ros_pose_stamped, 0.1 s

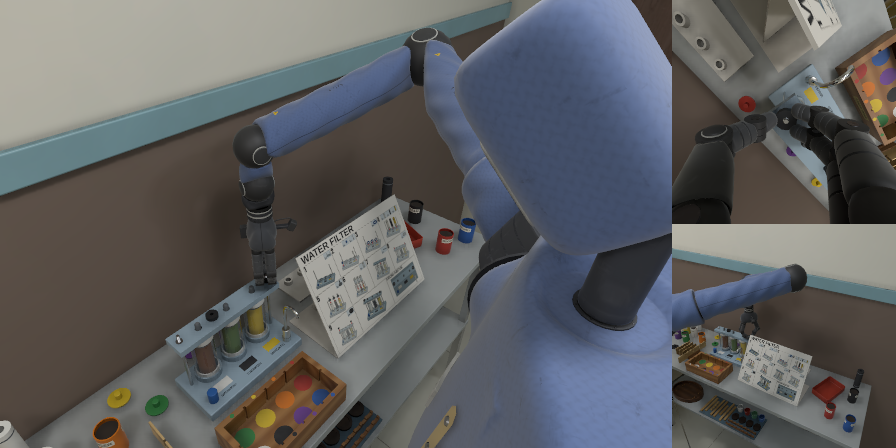R 650 -403 1064, 0 0 -100, -56 83 0, 17, tips 0 -20 175, 15 19 177, -15 19 177. Base. Camera 148 288 1822, 33 -74 -58, -91 -42 2
pose: {position: {x: 0.6503, y: -0.4026, z: 1.0637}, orientation: {x: -0.295, y: 0.955, z: 0.002, w: 0.002}}
gripper: {position: 0.0167}
thumb: {thumb_x: 0.0000, thumb_y: -0.0204, thumb_z: 0.1752}
index: {index_x: 0.0152, index_y: 0.0187, index_z: 0.1772}
middle: {middle_x: -0.0152, middle_y: 0.0189, middle_z: 0.1772}
base: {forward: 0.0000, left: 0.0000, turn_left: 0.000}

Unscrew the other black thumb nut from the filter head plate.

pose: {position: {x: 0.6508, y: -0.4015, z: 1.0637}, orientation: {x: -0.484, y: 0.875, z: 0.003, w: 0.002}}
gripper: {position: 0.0018}
thumb: {thumb_x: 0.0000, thumb_y: 0.0010, thumb_z: 0.1658}
index: {index_x: 0.0152, index_y: 0.0015, index_z: 0.1711}
middle: {middle_x: -0.0152, middle_y: 0.0027, middle_z: 0.1705}
base: {forward: 0.0000, left: -0.0001, turn_left: 0.000}
